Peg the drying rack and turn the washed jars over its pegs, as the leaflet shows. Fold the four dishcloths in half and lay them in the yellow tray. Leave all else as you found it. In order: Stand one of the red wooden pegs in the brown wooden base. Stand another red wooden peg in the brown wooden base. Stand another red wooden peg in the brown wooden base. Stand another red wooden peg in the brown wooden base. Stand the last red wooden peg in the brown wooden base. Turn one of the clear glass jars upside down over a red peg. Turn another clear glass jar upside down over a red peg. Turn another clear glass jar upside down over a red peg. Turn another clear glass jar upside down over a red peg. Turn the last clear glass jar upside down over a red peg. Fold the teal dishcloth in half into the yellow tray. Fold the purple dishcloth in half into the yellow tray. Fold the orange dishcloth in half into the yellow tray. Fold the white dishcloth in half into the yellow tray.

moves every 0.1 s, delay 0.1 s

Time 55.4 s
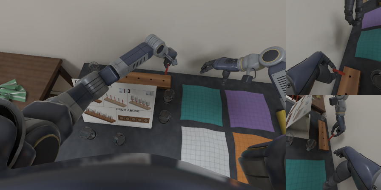C564 R586637341500600500424500565096t515488623i521606624m504606625r487607622l472604602e617592250 L535650370500600500423500436001t517465624i516443626m506455563r490458556l478459551e451604307 E506564

Le491483514
Le492481514
Le494480513
Le496481512
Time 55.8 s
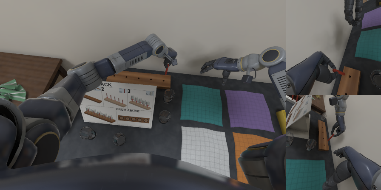C564 R586637341500600500424500565096t515488623i521606624m504606625r487607622l472604602e617592250 L534650370500600500423500436001t517465624i516443626m506455563r490458556l478459551e447597313 E506564

Lt499490497
hold
hold
L499504498
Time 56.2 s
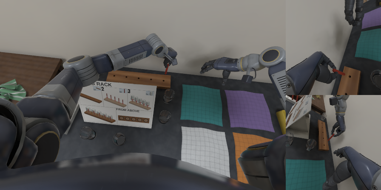C564 R586637341500600500424500565096t515488623i521606624m504606625r487607622l472604602e617592250 L534650370500600500423500436001t515465624i516443626m506455563r490458556l478459551e445592316 E506564

L498509499
L498514499
L499518499
L499522500
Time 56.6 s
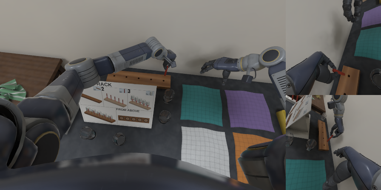C564 R586637341500600500424500565096t515488623i521606624m504606625r487607622l472604602e617592250 L534655371500600500423500436001t515465624i516443626m506455563r490458556l478459551e446594315 E506564

L499524499
L499522499
L499520499e508503498
L498515500501500500500
